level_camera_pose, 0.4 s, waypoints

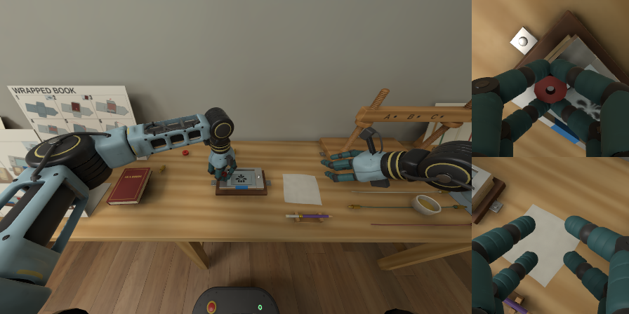R 287 355 308, -35 71 62, 87 -1 50, 24, tips 19 -20 131, 19 20 131, -19 20 131, -19 -20 131. L -46 460 354, 0 100 0, 73 0 69, 0, tips 19 7 129, 19 -7 130, -19 -6 130, -19 6 131. Base. Head 0 46. Camera 1336, 0 72 69, 100 0 0
R572589327465571562587499550024t500500500i500500500m500500500r500500500 L488615338500600500573500569000t500500500i500500500m500500500r500500500 B500500500 E500500

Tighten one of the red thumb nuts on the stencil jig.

Rr500499500 L488615338500600500550500587020t499510502i500489501m500487501r500513500
